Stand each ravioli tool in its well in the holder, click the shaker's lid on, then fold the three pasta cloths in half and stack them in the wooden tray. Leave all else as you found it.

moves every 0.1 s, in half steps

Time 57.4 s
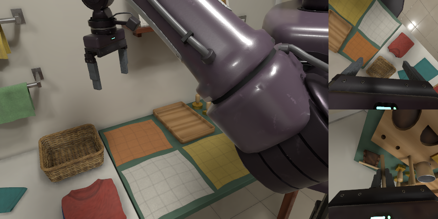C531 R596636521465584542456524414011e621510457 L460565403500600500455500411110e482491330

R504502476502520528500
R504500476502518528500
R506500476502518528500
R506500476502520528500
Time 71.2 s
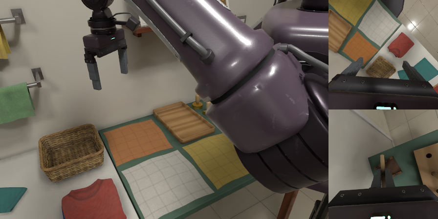C531 R595638546513589543523540411011e610522468 L460565403500600500455500411110e482490330

R520482474500520530500
R518480474502520528500
R518480474502518528500
R518480474500518528500
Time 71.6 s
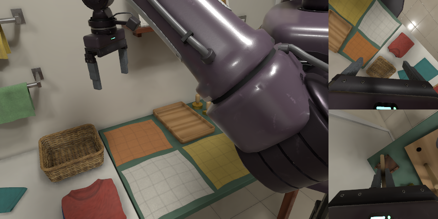C531 R599634540500590543500543410011e613512463 L460565403500600500455500411110e482490330

R516486474500518528500
R514492474500520528500
R512500476500520528500
R512504476502518528500
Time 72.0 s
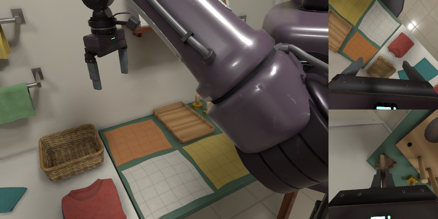C531 R603633535485589544475539412011e617509460 L460565403500600500455500411110e482490330

R510504474502518528500
R510504474502518528500
R510504474502518528500
R510504474500518530500
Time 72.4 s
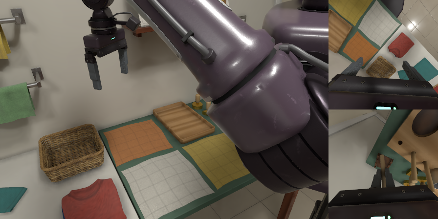C531 R605634530473584548454533417011e621510458 L460565403500600500455500411110e482491330

R512504474500520530500
R512504476502520528500
R512504476502518528500
R512502476500518528500
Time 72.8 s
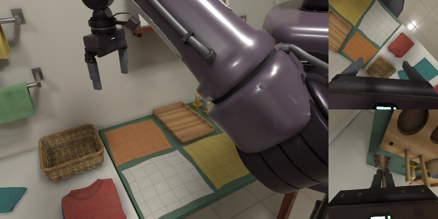C531 R607636525463576553437520425011e624513457 L460565403500600500455500411110e482491330

R512502474500518528500
R512504476502520528500
R512504478502520528500
R512508478502518526500
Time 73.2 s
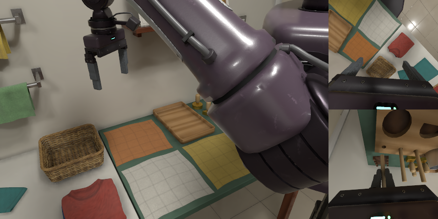C531 R610637520456568559423506436011e626519457 L460565403500600500455500411110e482491330

R508518484502512518500
R502528490500506510500e484542522
R502520496
hold
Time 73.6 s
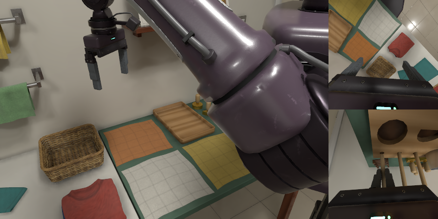C531 R611642519454565561420500439011e624526461 L460565403500600500455500411110e482491330

hold
hold
R500498496
R500502498
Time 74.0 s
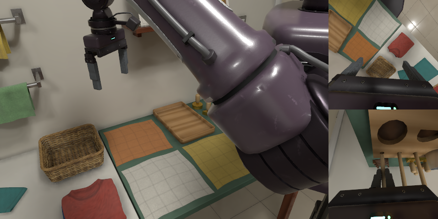C531 R611642518454565561420500439011e624526461 L460565403500600500455500411110e482491330

R500506498e490514510
R500506498e486512512
R500504498
R500504498
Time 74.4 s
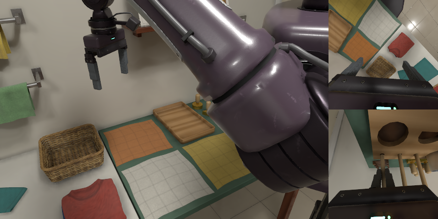C531 R610643519454565561421500439011e622528462 L460565403500600500455500411110e482490330

R502504496
R502504496
R500504498
R500506498
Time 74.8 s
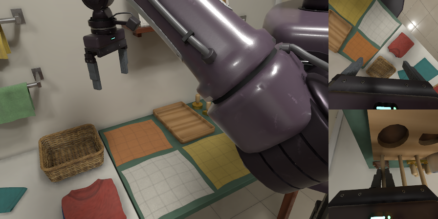C531 R610644519454564561420500439011e622530463 L460565403500600500455500411110e482490330

R502508496
R502506496
R502504496e490512508
R502504496
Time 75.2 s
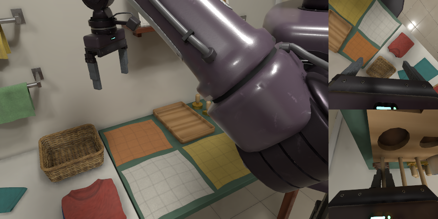C531 R610646519454564561421500439011e621532464 L460565403500600500455500411110e482490330

R502506496
R500506496
R500504496
R502504496
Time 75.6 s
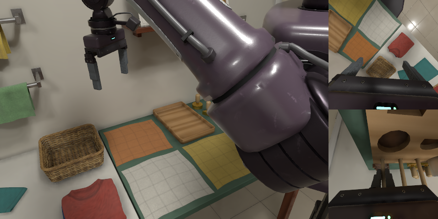C531 R610647519454564561420501439011e620533465 L460565403500600500455500411110e482490330

R502506496
R500498498
hold
R502498498500500500500
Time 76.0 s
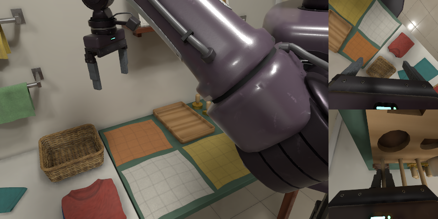C531 R610647519454565561420500439011e620533464 L460565403500600500455500411110e482490330

hold
hold
hold
R500498496500500500522
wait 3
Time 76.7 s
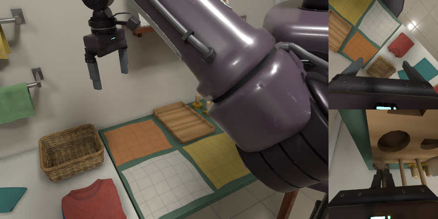C531 R610647519454564561420500439011e620533465 L460565403500600500455500411110e482490330

hold
R502498498
hold
hold
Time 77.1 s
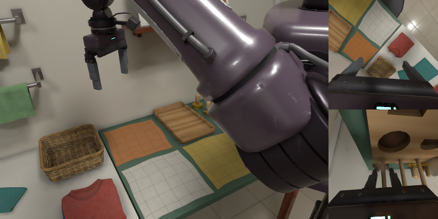C531 R611647518454564561420500439033e620533465 L460565403500600500455500411110e482490330

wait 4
R500498498
hold
hold
R508484488
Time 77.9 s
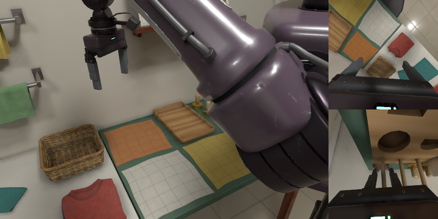C531 R610647519454564561420500439033e620533465 L460565403500600500455500411110e482490330

R514470474
R512454458498500498500
R500444446494500496504
R476448446490500492500
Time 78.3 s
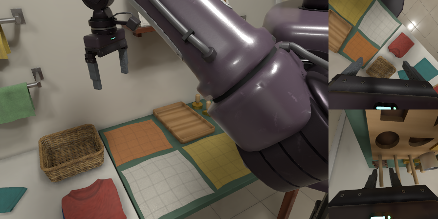C531 R612638511455566560420500440033e622522461 L460565403500600500455500411110e482490330

R450458446486498490506
R436464448484498488500
R434468452484498488500
R432476458484498490500
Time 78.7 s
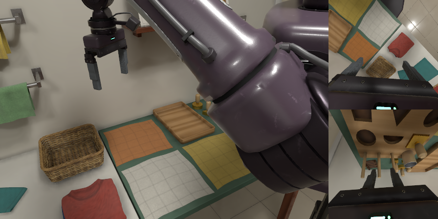C531 R600630500461576552421501439039e620503455 L460565403500600500455500411110e482490330

R426484465486500490505
R420492471486500490500
R418498477486500490500
R418500483488500492500
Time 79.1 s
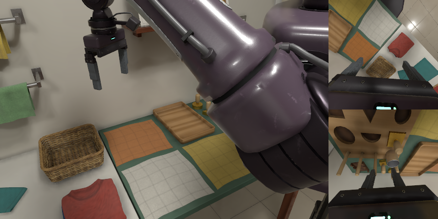C531 R582629493467584543421500439044e617496452 L460565403500600500455500411110e482490330

R420502489488500492503
R426508511490500492500
R432512534492500494500
R440516552
